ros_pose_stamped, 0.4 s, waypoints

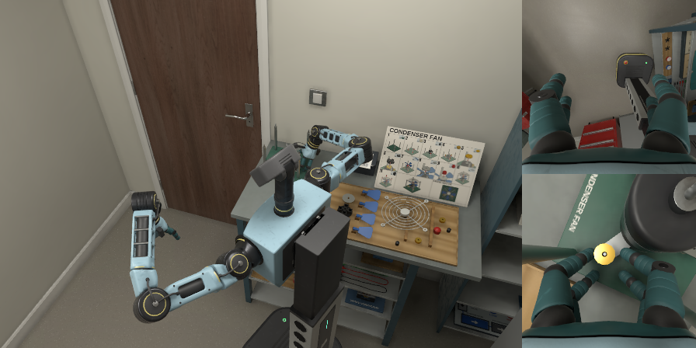R 374 -555 37, 28 30 -91, 72 -69 0, 31, tips 18 -25 132, 19 23 131, -19 22 131, -19 -22 131. L 338 321 314, 0 0 -100, 0 -100 0, 112, tips 19 66 131, 19 -66 131, -19 -66 131, -19 66 131. Base. Camera -515 736 1457, 49 -54 -69, -77 -64 -4
right_pose: {position: {x: 0.3738, y: -0.5553, z: 0.0373}, orientation: {x: -0.900, y: -0.383, z: -0.192, w: 0.083}}
right_gripper: {position: 0.0312}
right_thumb: {thumb_x: 0.0183, thumb_y: -0.0248, thumb_z: 0.1316}
right_index: {index_x: 0.0186, index_y: 0.0226, index_z: 0.1309}
right_middle: {middle_x: -0.0186, middle_y: 0.0223, middle_z: 0.1310}
right_ring: {ring_x: -0.0186, ring_y: -0.0224, ring_z: 0.1313}
left_pose: {position: {x: 0.3384, y: 0.3211, z: 0.3139}, orientation: {x: -1.000, y: 0.000, z: 0.001, w: 0.001}}
left_gripper: {position: 0.1117}
left_thumb: {thumb_x: 0.0186, thumb_y: 0.0661, thumb_z: 0.1311}
left_index: {index_x: 0.0186, index_y: -0.0661, index_z: 0.1310}
left_middle: {middle_x: -0.0186, middle_y: -0.0661, middle_z: 0.1310}
left_ring: {ring_x: -0.0186, ring_y: 0.0661, ring_z: 0.1310}
base: {forward: 0.0000, left: 0.0000, turn_left: 0.000}

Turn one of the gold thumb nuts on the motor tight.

right_pose: {position: {x: 0.3632, y: -0.5716, z: 0.0373}, orientation: {x: -0.900, y: -0.382, z: -0.192, w: 0.083}}
right_gripper: {position: 0.0271}
right_thumb: {thumb_x: 0.0184, thumb_y: -0.0209, thumb_z: 0.1309}
right_index: {index_x: 0.0186, index_y: 0.0227, index_z: 0.1308}
right_middle: {middle_x: -0.0186, middle_y: 0.0221, middle_z: 0.1307}
right_ring: {ring_x: -0.0186, ring_y: -0.0221, ring_z: 0.1309}
left_pose: {position: {x: 0.3389, y: 0.3212, z: 0.3137}, orientation: {x: -1.000, y: 0.000, z: 0.000, w: 0.000}}
base: {forward: 0.0002, left: 0.0001, turn_left: 0.001}
